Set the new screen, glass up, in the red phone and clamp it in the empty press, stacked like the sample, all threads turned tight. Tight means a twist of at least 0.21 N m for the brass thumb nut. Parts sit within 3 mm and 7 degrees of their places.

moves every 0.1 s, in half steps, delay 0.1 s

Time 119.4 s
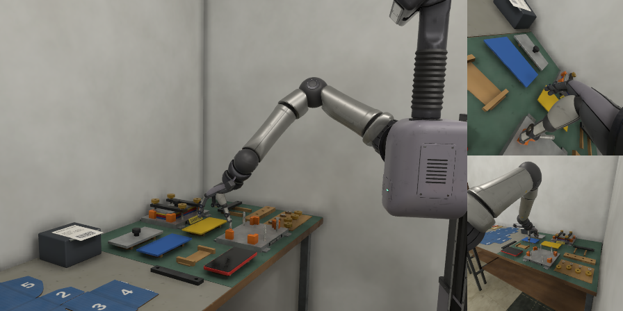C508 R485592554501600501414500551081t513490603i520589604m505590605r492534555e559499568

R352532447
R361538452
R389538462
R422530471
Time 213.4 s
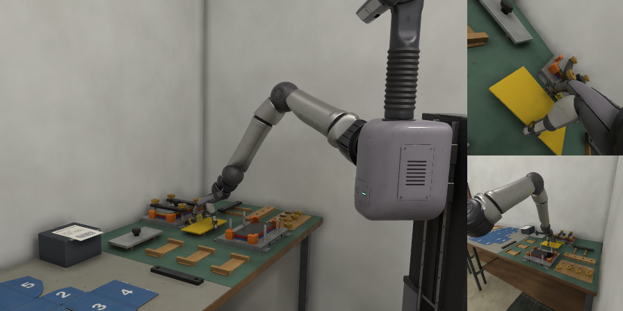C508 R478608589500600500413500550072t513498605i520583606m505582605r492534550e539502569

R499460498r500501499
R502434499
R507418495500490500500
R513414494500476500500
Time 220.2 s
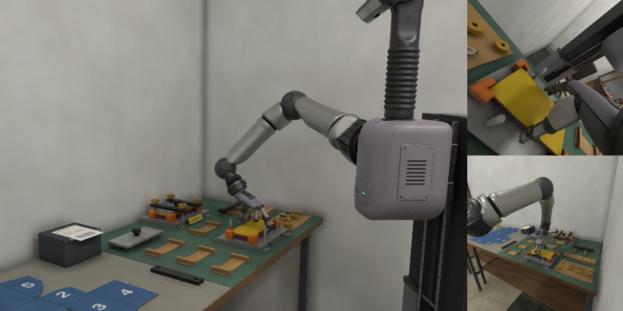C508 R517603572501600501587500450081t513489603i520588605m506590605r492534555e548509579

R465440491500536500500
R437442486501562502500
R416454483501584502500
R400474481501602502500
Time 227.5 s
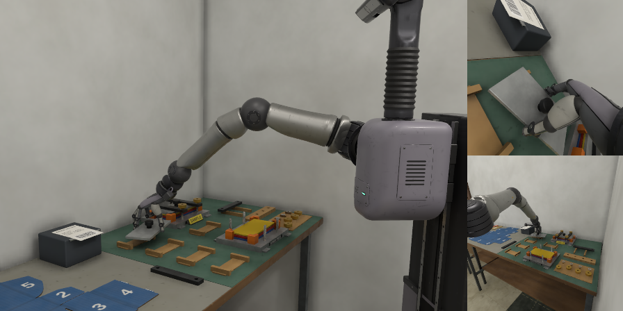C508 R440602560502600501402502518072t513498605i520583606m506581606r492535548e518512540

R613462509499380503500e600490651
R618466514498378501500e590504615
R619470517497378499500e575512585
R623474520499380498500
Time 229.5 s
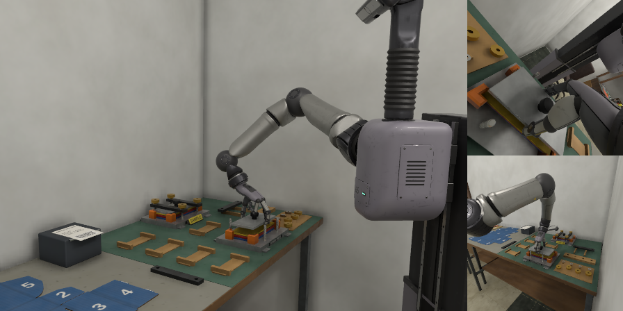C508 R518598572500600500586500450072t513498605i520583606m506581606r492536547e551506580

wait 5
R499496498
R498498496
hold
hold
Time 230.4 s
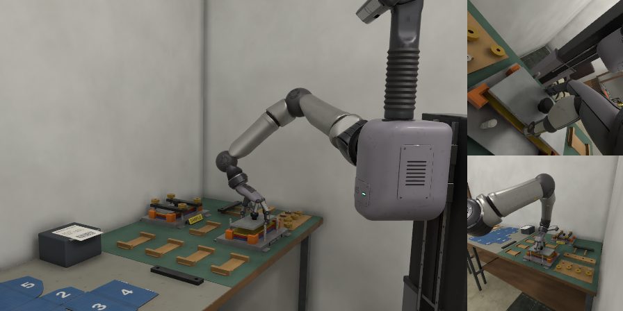C508 R518598572500600500586500449072t513498605i520583606m506581606r492536547e551506580

R501496497
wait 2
R502500499
R502504499501500497500
R501512502
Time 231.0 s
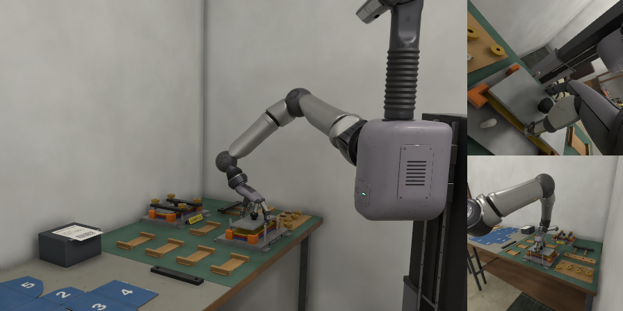C508 R518598572500600501586500449072t513498605i520583606m506581606r492536547e551507580

R501516502
R501516502502500499500
R502512499
R501506497
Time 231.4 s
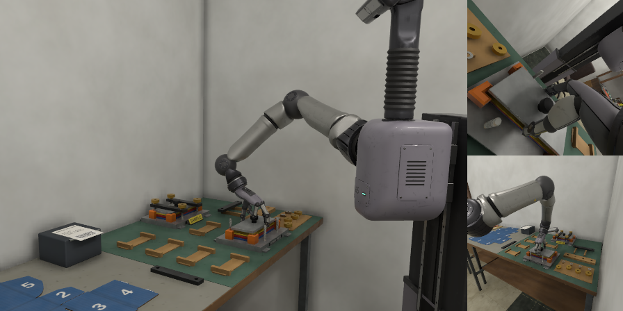C508 R518601572502600501586499449072t513498605i520583606m506581606r492536547e549509580

hold
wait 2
R502498499t500510501i499496501m500494500
Rt500499500i500501500m500499500
Rt500499500m500502500
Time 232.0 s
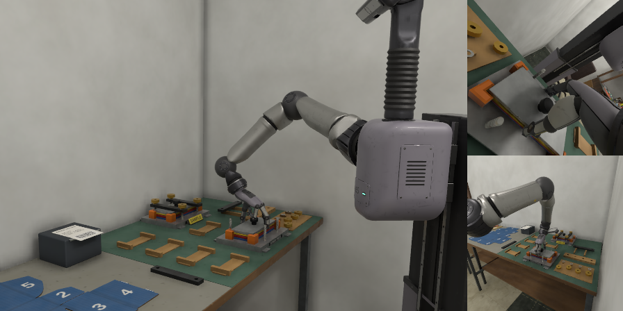C508 R518602572502600501586499449075t513496605i520584606m506582606r492536547e549509580

Rt500498500i500502500m500503500
Rt500498500m500504500
Rt500498500m500504500
hold
Rt500497499i500502500m500503500r500499503
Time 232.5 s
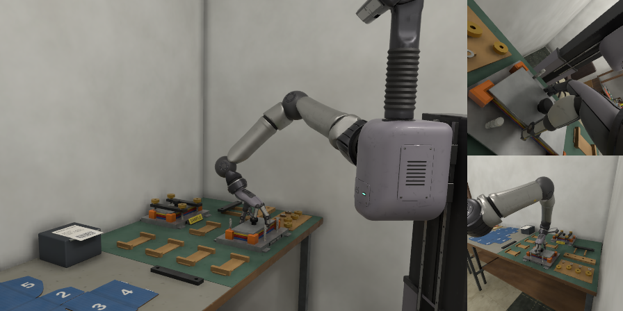C508 R518602572502600501586499449080t513493604i520585606m506586606r492536547e549509580

Ri500503499m500503500r500498505
Rt500497499i500503499r500498506
Rr500499505
Rr500500504
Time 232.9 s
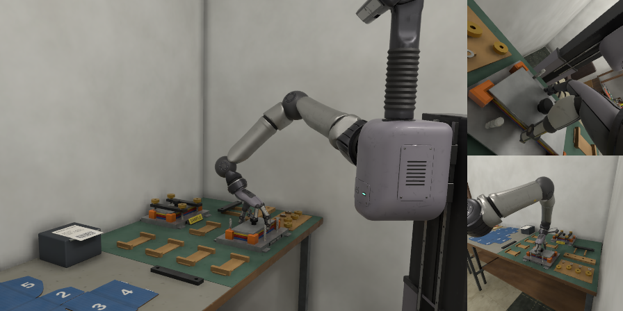C508 R518602572502600501586499449081t512490603i519586605m506589606r492534552e549509580

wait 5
Ri500502499
R501492497
R501480497
R501470497
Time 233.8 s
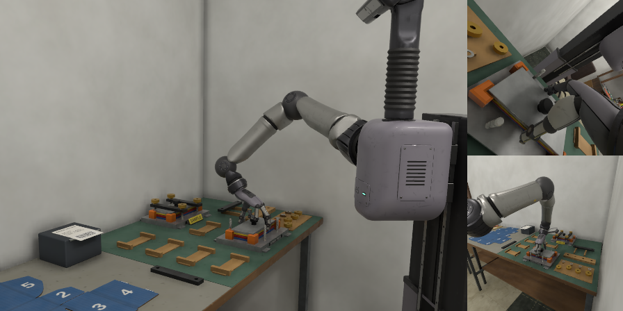C508 R518602572502600501586499449081t512490603i519586605m506590606r492534555e549509580

R501466497
R502470499
hold
hold
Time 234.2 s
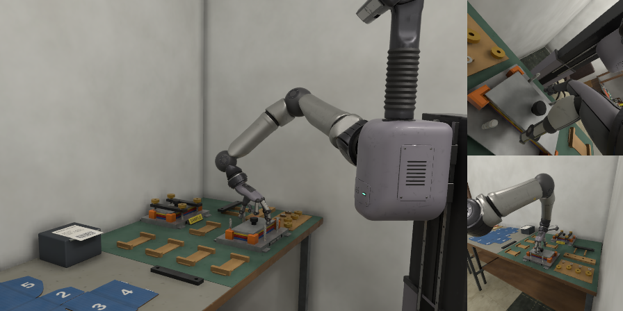C508 R518597572502600501586499449081t512490603i519586605m506590606r492534555e551506580

hold
hold
hold
R500490500500504500500t500505501i501499500m500498499
R499480507500510500500t500515501i501491500m500489499
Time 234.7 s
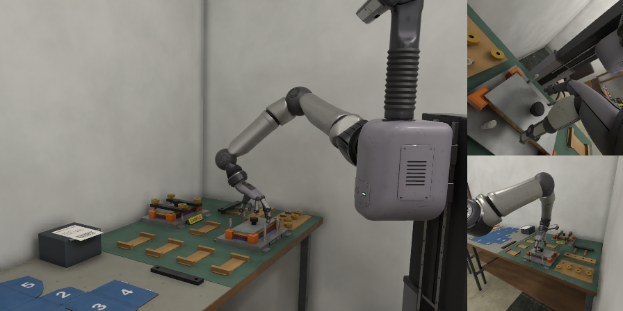C508 R518596572502600501586499449081t512491603i519585606m506589605r492534555e551505580

R494472527500532500500t500516501i500491500m500489500
R489472549501554502500t500512500i500493499m500488500
R484480573501582502500t500511500i500493499m500488500
R481490590503600501500t500506500i500490500m500488500
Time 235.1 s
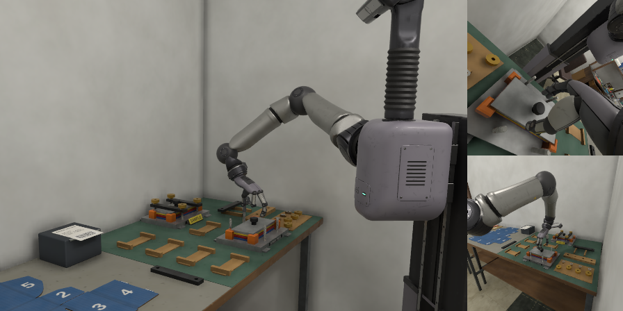C508 R516592579501600501569500428054t513508605i520574606m506574605r492534555e556506582

R479496601503612501500t500505500i500499500m500499500
R478500604503618501500t501510499i500498500m499498500r500500499
R478500604501618502500t500501500r499500500e528528518
R478502604501618502500t500506499i500494499m500494499r500500499e516522512
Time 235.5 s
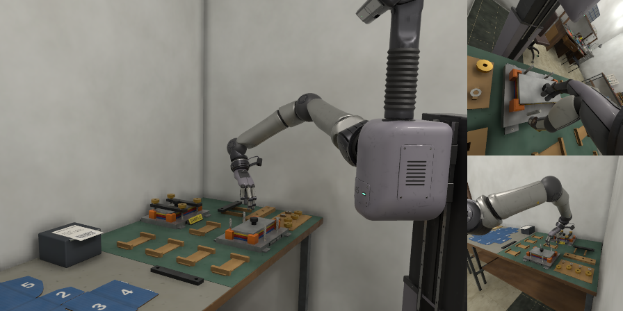C508 R513592595502600501517501401042t513515604i520570606m505570605r492534555e560510586

R479502606503618501500t500497500i500497500m500497500r500500501e507512506
R479504606503618501500t500503500e506510504
R477504606503618503500t500497500i500499500e504508505
R477506606503618503500e504510505
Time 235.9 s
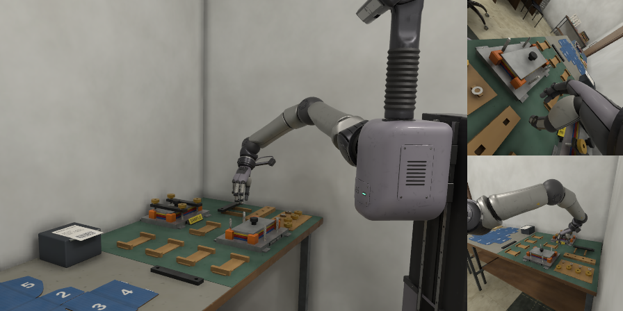C508 R509592613502600500450501414038t513516604i520567605m505566605r492534556e562513587

R476510605503618503500t500497500m500499500
R478514604501618502500
R478518604501618502500
R478522604501618502500
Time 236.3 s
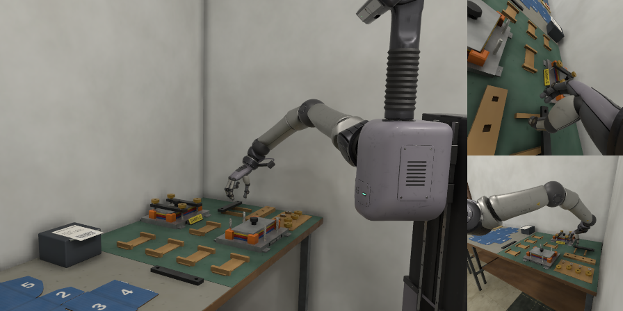C508 R505595633501600500403501475040t513514604i520566605m505566605r492534556e563516588

R478524599503614501500
R480526592503606501500
R482522573503584501500
R487516550501560502500
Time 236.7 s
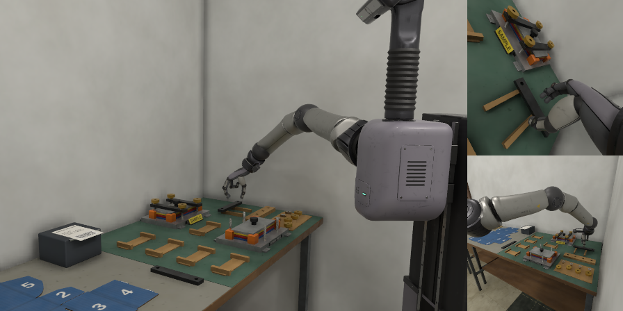C508 R502599650501600500407501536040t513513604i520566605m505565605r492534556e558520587

R492510526501534502500
hold
hold
hold
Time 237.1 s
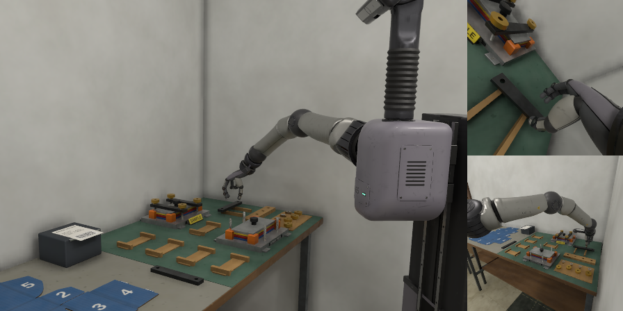C508 R501600654500600500413500550040t513513604i520566605m505565605r492534556e555523587

hold
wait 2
R500506496
R500516496
R500528496502500499500
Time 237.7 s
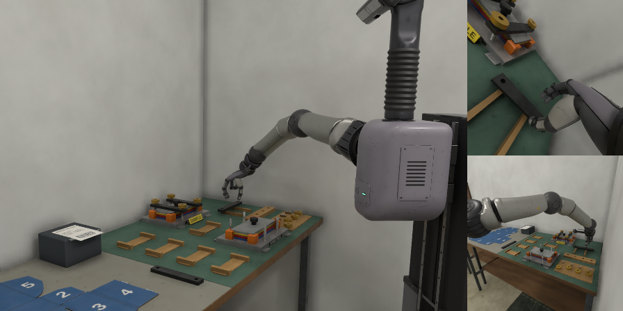C508 R500602653500600500413500550040t513513604i520566605m505565605r492534556e555524587

R500534496
R501530497
R503522497
hold
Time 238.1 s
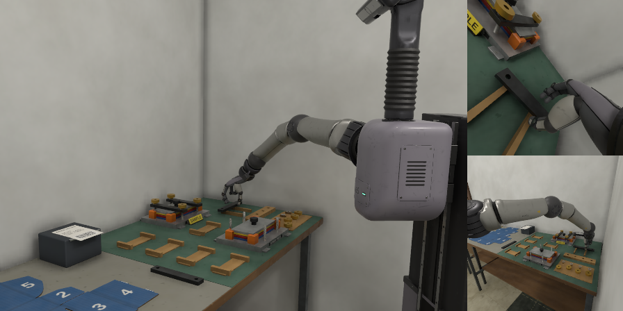C508 R500607653500600501413500550040t513513604i520566605m505565605r492534556e555528587

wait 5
R500498496
hold
hold
Rt500505500i500495500m500495500
hold
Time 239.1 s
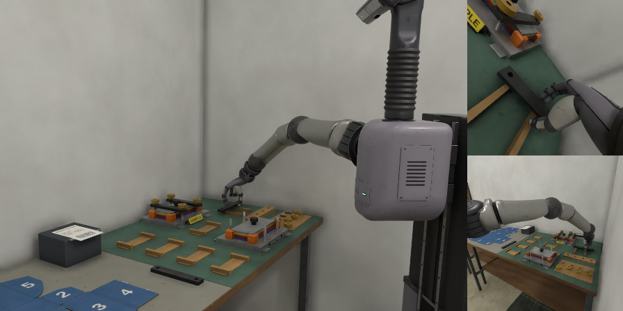C508 R501608653500600501413500550038t513514604i520565605m505564605r492534556e555528587

Rm500495500
Rt500504500i500496500m500495500
Ri500496500m500495500
Rt500504500i500496500m500495500
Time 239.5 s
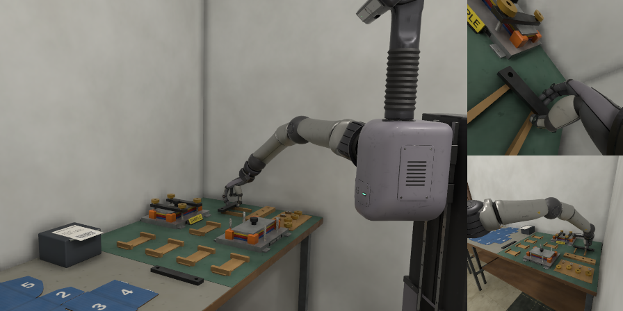C508 R501608653500600500413500550029t513518604i520559605m505559605r492534556e555528587

Rt500504500i500496500m500495500
Rt500504500i500496500m500495500
Rt500504500i500496500m501500500
Rt500499500i500495500m500501500
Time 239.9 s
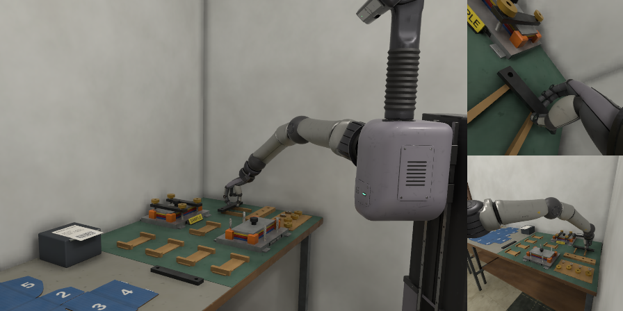C508 R501608653500600500413500550022t513520605i520555605m505554606r492534556e555528587

Rt500506499i500498500m500496499
Rt501517496i499493498m499491497r500500498
R501498497t502527491i498489496m499487495
Rt503529489i498488495m499487494r500500497
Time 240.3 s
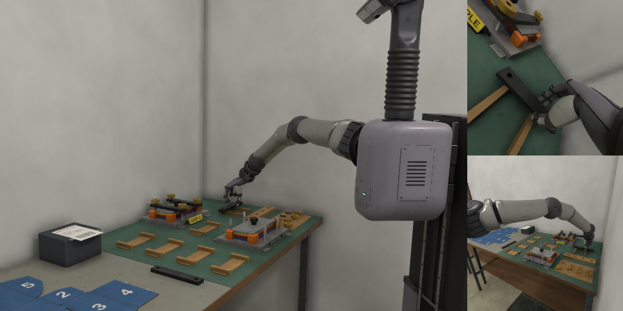C508 R501608653500600500413500550020t513521605i520553605m505553605r492534555e555528587

Rt503529489i498486495m500485494
Rr500500498
Rr500500498
Rm498485493r500500498
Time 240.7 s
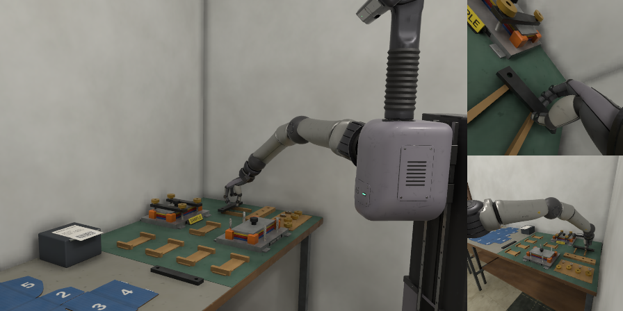C508 R500608653500600501413500550018t513522605i520553605m506553606r492534552e555528587

hold
Rt503529488i498487495r500500498
R501496497
R500488496500498500500
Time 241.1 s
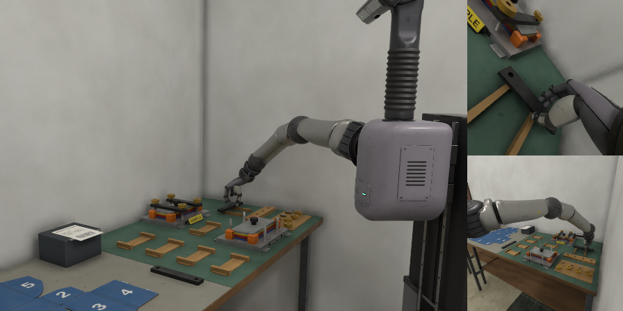C508 R500608653500600501413500550018t513522605i520553605m504552606r492534550e555528587

R500476489500496500500r500501498
R499454474500490500500e503446497
R504434459500482500500e509418491
R508420433500468500500e514398487
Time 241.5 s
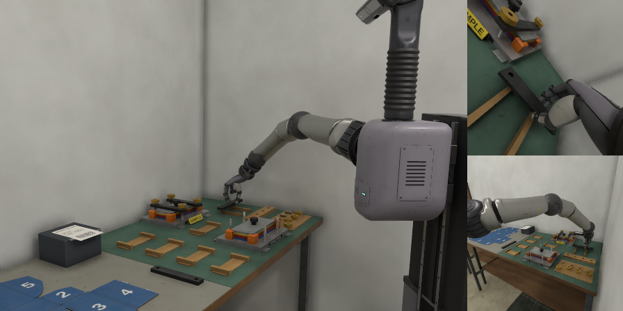C508 R500604651500600500411500547018t513522604i520553605m504552606r492535548e555525587

R511416407500454500500t502528489i498486495r500501499e529388481
R514432378500440500500e536394477
R517456355500428500500e530410474
R517478341499420498500e511426467
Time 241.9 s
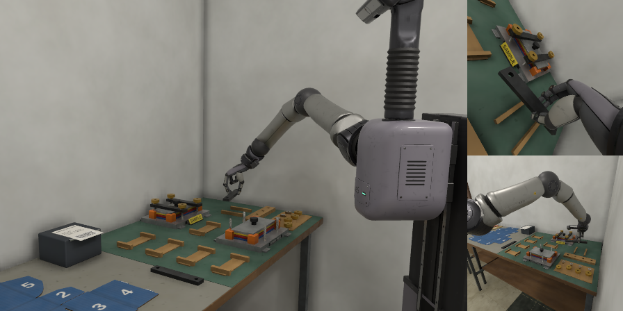C508 R502591632500600501401500515018t513522605i520553605m504552606r492536547e561502583

R516490333499416498500e488436459
R512496330499414498500e467444451
R513500328497414499500e459452448
R513502328497414499500e466462454
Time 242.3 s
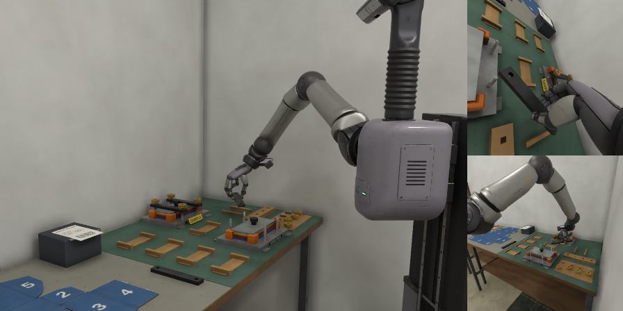C508 R504590604500600501406501467018t513522605i520553605m504552606r492536547e558492575

R513502328497414499500e476468460
R513504332498416501500e481476467
R512506339498420501500
R511508366497432499500t501528489
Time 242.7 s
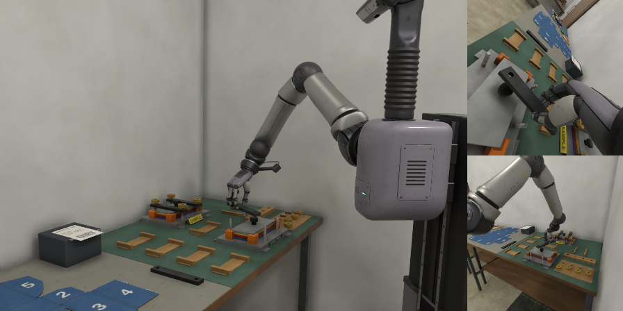C508 R506590580500600501428501431018t513522605i520553605m504552606r492536547e555487570

R507510403499450498500
R505508441499470498500
hold
hold
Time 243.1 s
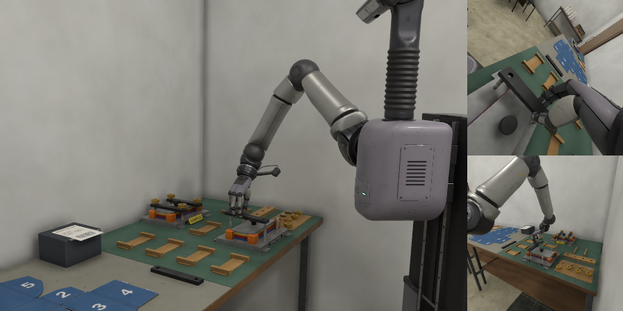C508 R507592564500600501450501414018t513522604i520553605m504552606r492536547e552486567

R502498495
hold
hold
hold
hold
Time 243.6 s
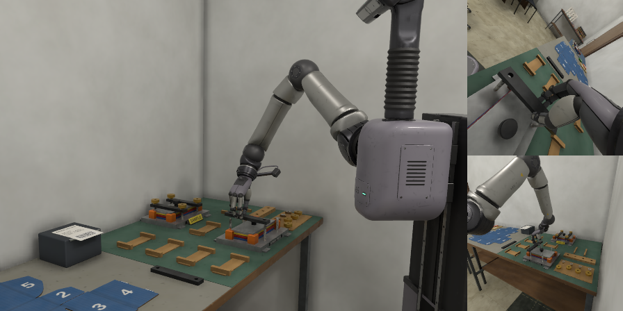C508 R507592564500600501450501413018t513522604i520553605m504552606r492536547e552486567

hold
R500498500
hold
R500500500
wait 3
R502502499498498501500t500528489m501485493
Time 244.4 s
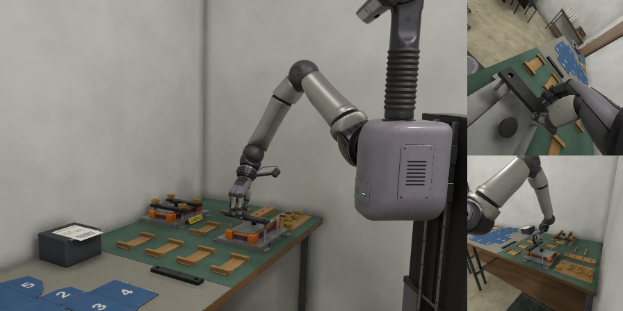C508 R507592564500600501450501413018t513522604i520553605m504552606r492536547e552486567

R504506500494494501500
R504512500492492501500
R504516500492494501500
R503516501
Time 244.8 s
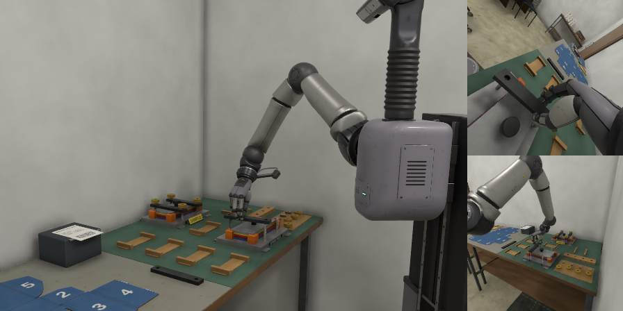C508 R508594564500600497453497412018t510522604i520552605m506553606r492536547e551488568

R502514499498498501500t504528489
hold
hold
Rt506528489m498485493
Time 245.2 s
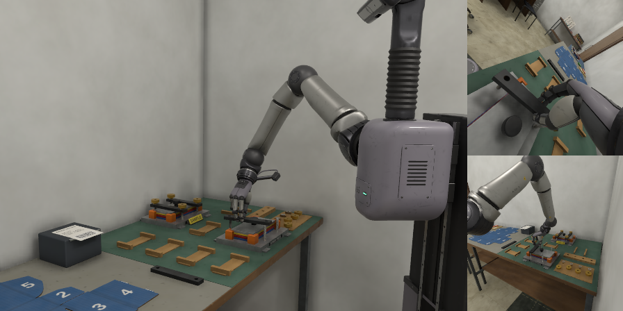C508 R508595564499600496454496411018t510522604i520552605m506553606r492536547e551490570

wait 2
R502506499
R502504499499504498500
R502500499499510498500
R503496501497518499500
R503494501497520499500t507528489m500484492
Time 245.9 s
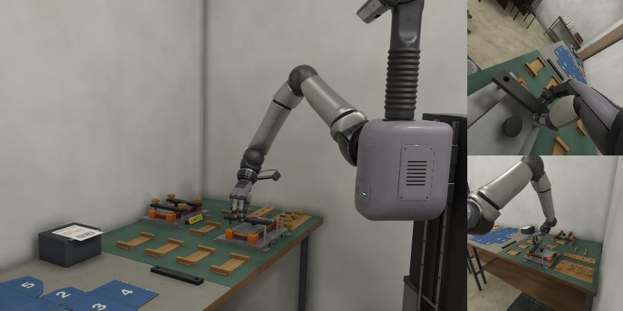C508 R508595564499600495452496413018t510522604i520552605m505554606r492536547e552490570

R504494498496520500500
R501494497498514501500e507496501
hold
R501498497i498486495m497486494
